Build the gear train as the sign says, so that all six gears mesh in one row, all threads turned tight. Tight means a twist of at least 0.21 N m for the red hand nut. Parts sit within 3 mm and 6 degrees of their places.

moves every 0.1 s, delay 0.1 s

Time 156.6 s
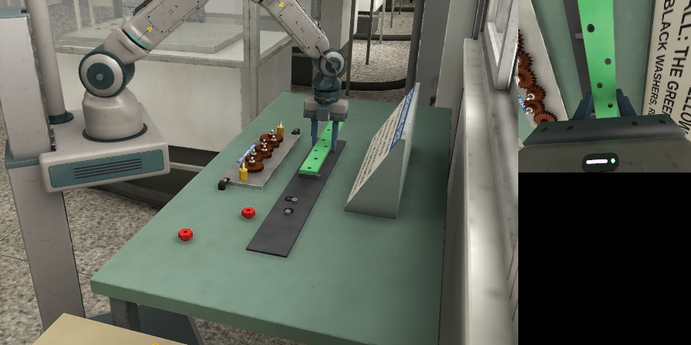C525 R538637589501600500595499469042e474520576

R452496520
R452499519
R452500519
R453499519
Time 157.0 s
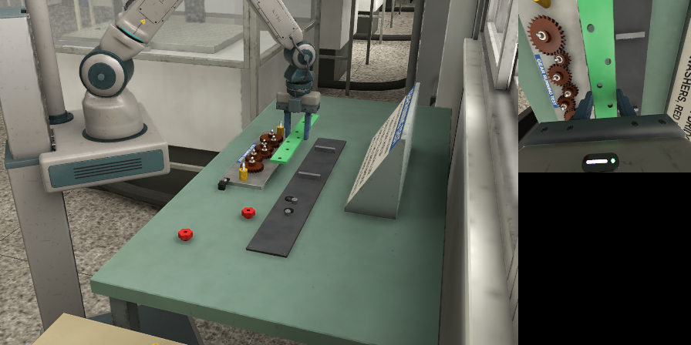C525 R520636597500600500595500469042e464511581

R457500518
R466504514500501500500
R475508510
R487509505
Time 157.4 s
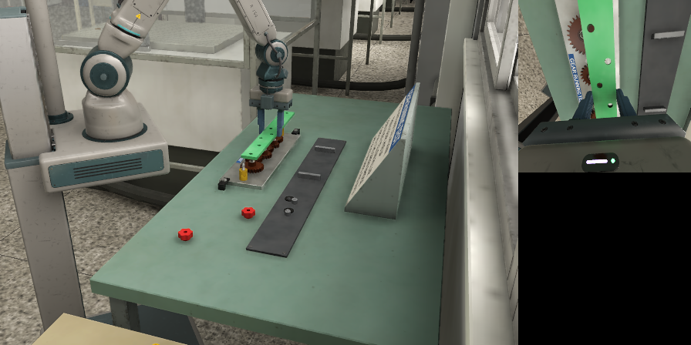C525 R502636605500600500595500469042e457505586

R496507501
R500504500
hold
hold
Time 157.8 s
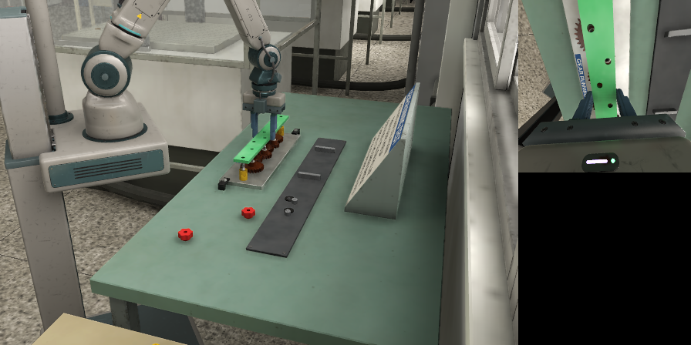C525 R499639606500600500595500468042e457506587

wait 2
R500500499
R499502500
R499504500
R499505500
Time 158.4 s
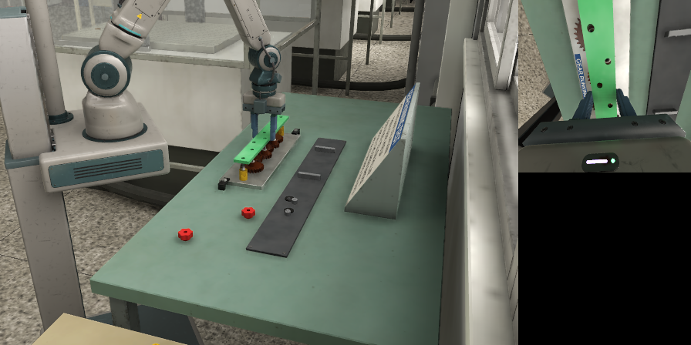C525 R499640606500600500595500468042e458506587

R500505500
R500505500
R501504500
R500504500
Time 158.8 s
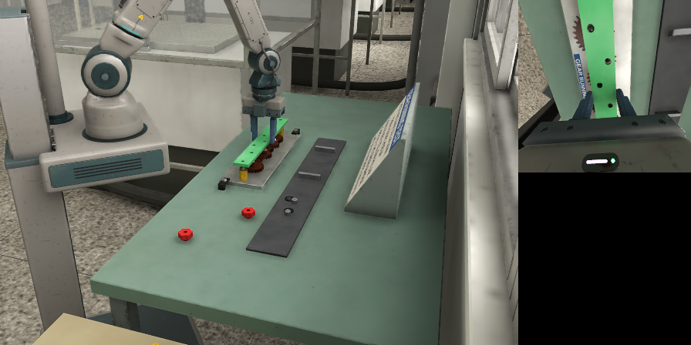C525 R499642606500600500595500468042e459507588

R500505500
R499505500
R500505500
R500505500
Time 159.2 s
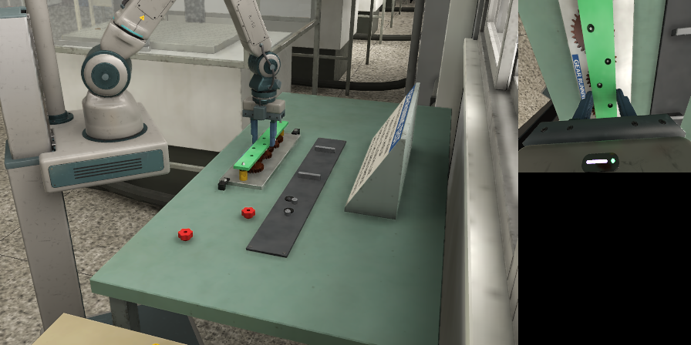C525 R499644606500600500595500468042e461509589

R500504500
hold
hold
R500500500500500500510
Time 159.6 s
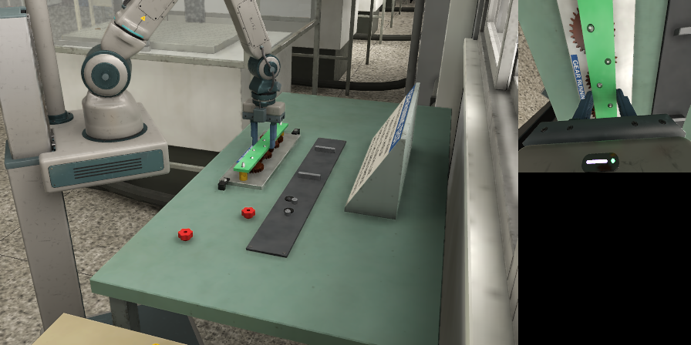C525 R499646606500600500595500468042e462509589

hold
R500499500
R500497499
R500490499
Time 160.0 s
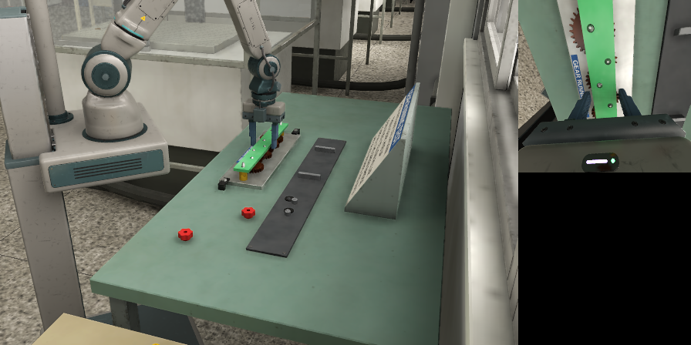C525 R499646606500600500595500468052e462509589

R500483498500499500500
R503478488500496500500
R506477475500492500490
R511485458500488500500
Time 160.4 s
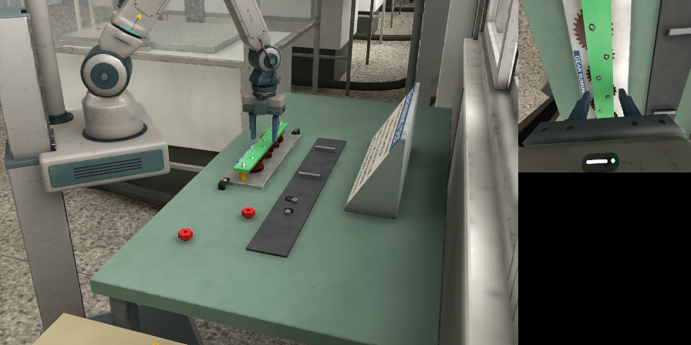C525 R499639603500600500596500472050e458506586

R513494448501485500500
R514500442501484501500
R514500442500484500500
R514500442500484500500
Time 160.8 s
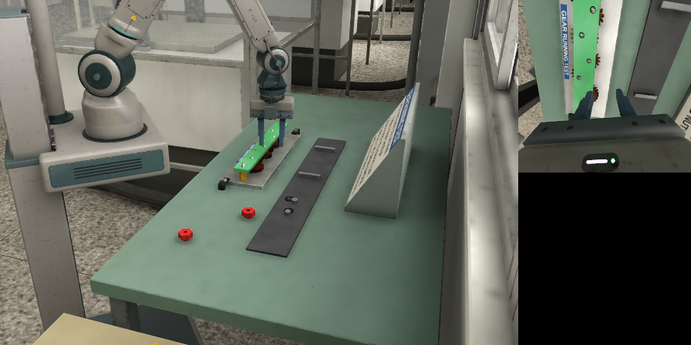C525 R505636582500600501600500492042e457504572

R514501443500484500500
R514503442500484500500
R513506443500484500500
R513513448500485499500
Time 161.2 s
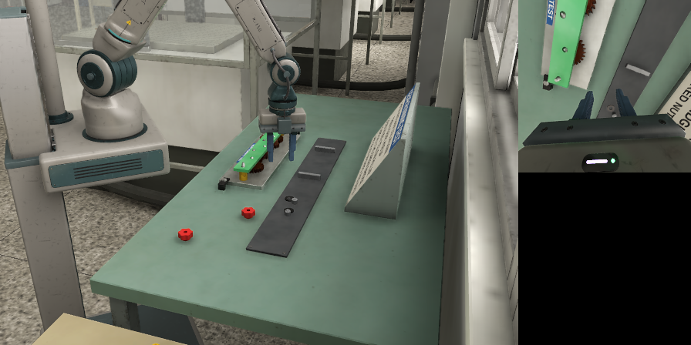C525 R510637558500600500599500515042e458508556

R511522455500486499500
R508527469500488500500
R505527482499491500500
R502520493499495500500
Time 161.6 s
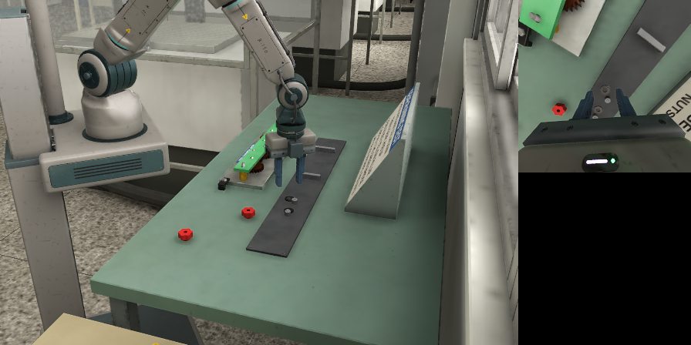C525 R514645542499600501594500533042e461515543

R500513498
R500506500500499499500
R500502500
hold
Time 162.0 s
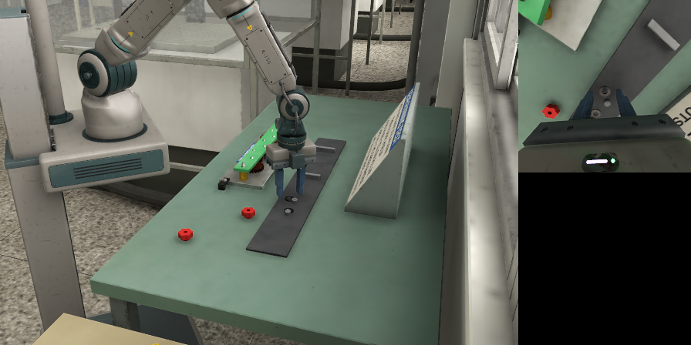C525 R515650541500600500593500536042e465520541

hold
hold
R500497495500503500500
R499494489500506500500
R499494480500510500500
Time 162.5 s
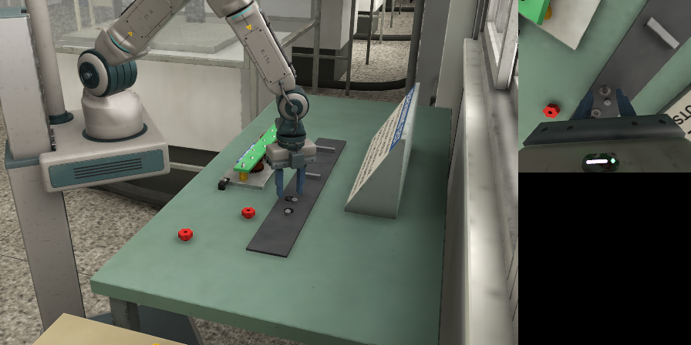C525 R515650540500600500594500534042e464519541

R499497473500513500500
R498500466500516501500
R498500463500518501500
R498500461500519500500
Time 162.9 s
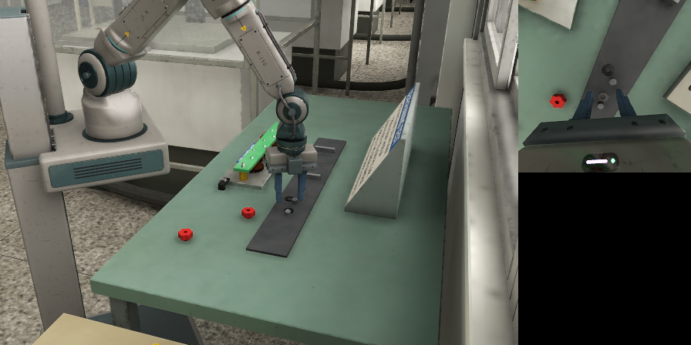C525 R514649528500600500599500515042e462520537

R498500461500519500500
R498501463500518500500
R499500465499517500500
R498500471499514500500
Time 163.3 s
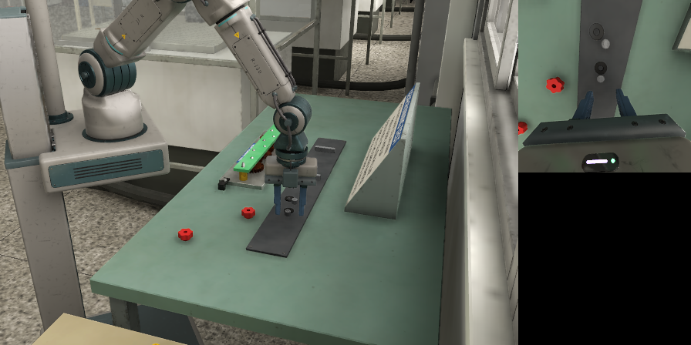C525 R513649513500600501599500489042e460522531

R498501478500511500500
R499504487500506500500
R500506495
hold
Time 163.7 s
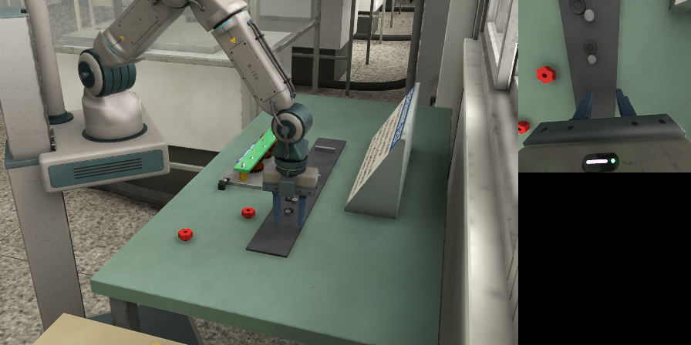C525 R513650505500600500597500476042e460524528

hold
R500500500
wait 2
R500497505500498500500
R500494511500495500500
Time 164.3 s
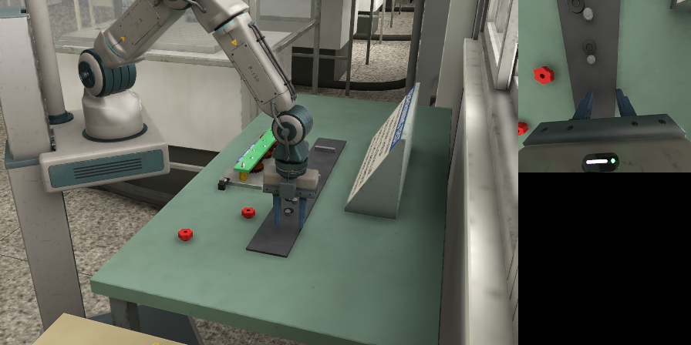C525 R513650505500600500597500476042e461525527

R501494520500490500500
R502497527500486500500
R502499534500484500500
R502500538500482500500
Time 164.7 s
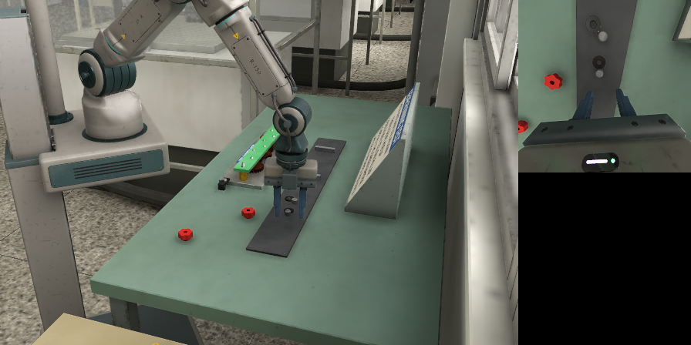C525 R513649513500600500600500491042e460523530

R502499539500481500500
R502500538500481500500
R502500538501482500500
R502500535501484500500
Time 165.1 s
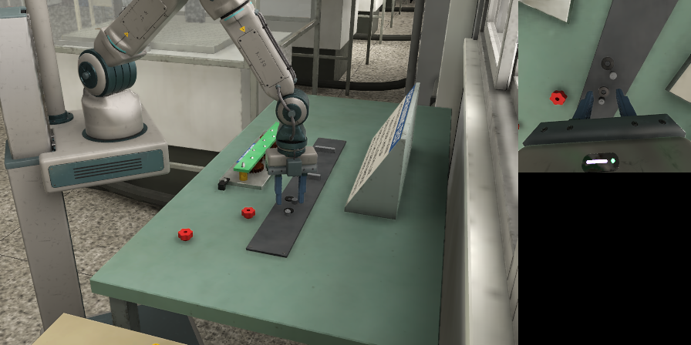C525 R514649529500600500598500518042e462520536

R501500529500486500500
R501501522500489500500
R500503513500494500500
R500505505
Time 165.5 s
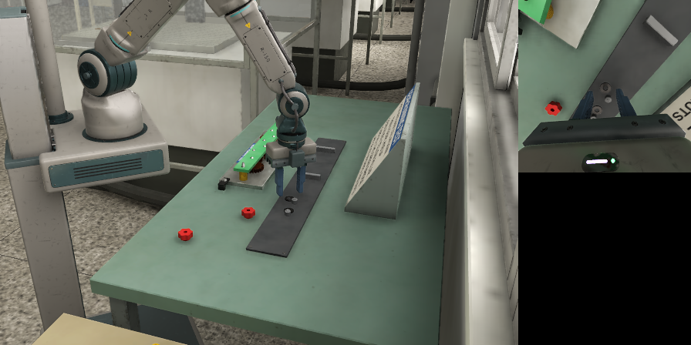C525 R515649540500600500594500535042e464519541

R500505501
R500502500500500500500
hold
hold
hold
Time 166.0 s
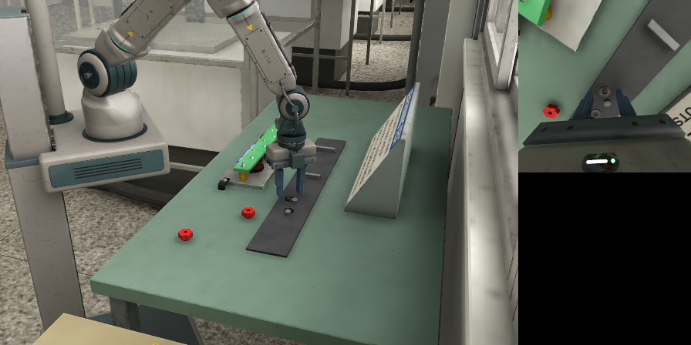C525 R515650541500600500593500536042e465520541

hold
R500502500
R500503500
R500504500
R500503500
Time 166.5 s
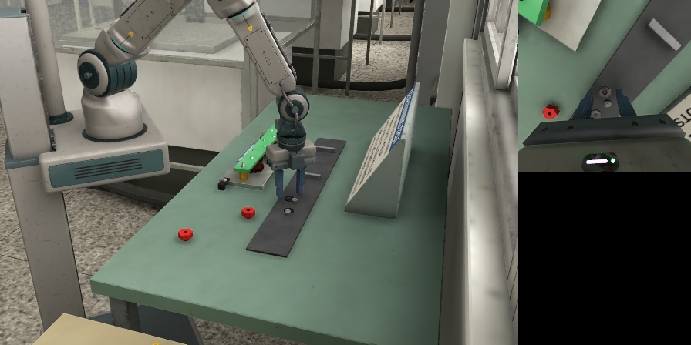C525 R515651541500600500593500536042e465520541

R500504500
R500504500
R500504500
R500503500
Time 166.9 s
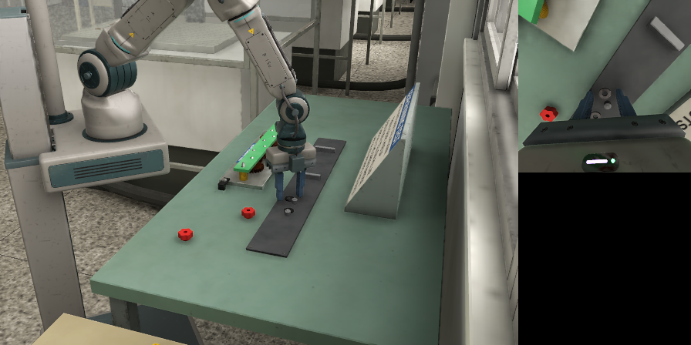C525 R515653541500600500593500536042e466521541

R500504500
R500504500
R500504500
R500500500
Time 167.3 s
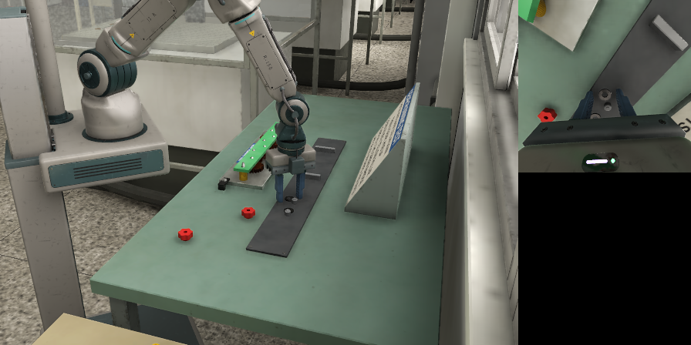C525 R515654541500600500593500536041e467522541

hold
hold
hold
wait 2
R500500500500500500460
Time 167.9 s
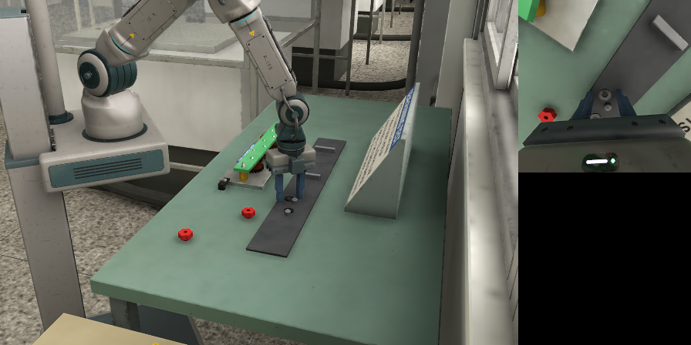C525 R515654541500600500593500536042e467522541

R500500500500500500460
R500500500500500500469
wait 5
R500491500
R500482501500501500500
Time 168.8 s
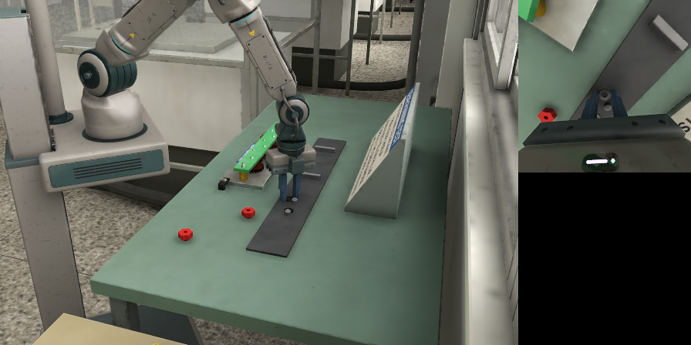C525 R515654541500600500593500536023e467522541

R500475503500506500500
R499475507500512500500
R500476515500517500500
R499477521500519500500
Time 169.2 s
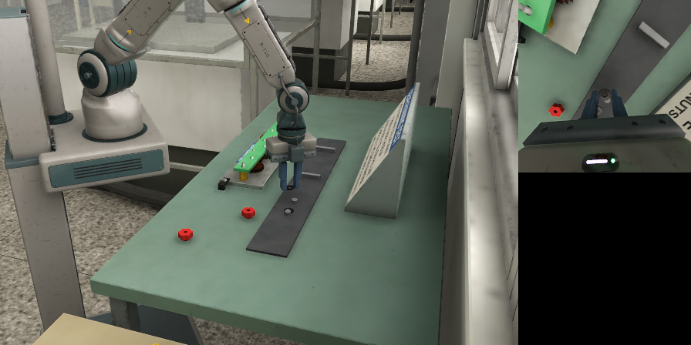C525 R515645542500600500596500528023e462516543

R499480527500520500500
R499484529500520500500
R499489532500520501500
R499493532500519501500
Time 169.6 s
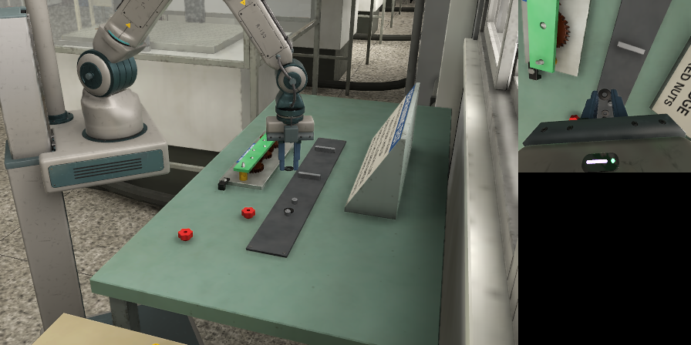C525 R514637552501600500600499501023e459510553

R499496533500519500500
R499498533500519500500
R499499534500520500500
R500500534500520500500
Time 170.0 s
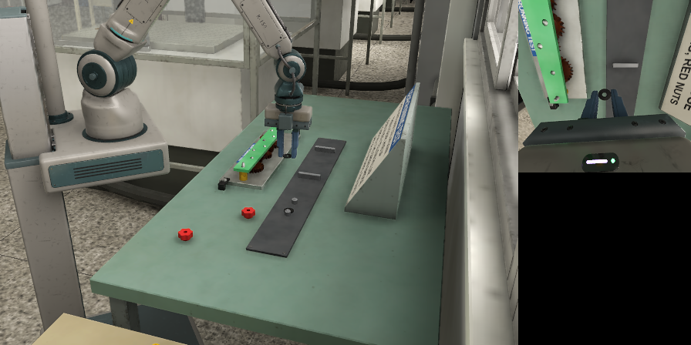C525 R514635565500600500597500474023e459508563

R500500534500520500500
R499500533500519500500
R499500534500519500500
R499500534500519500500
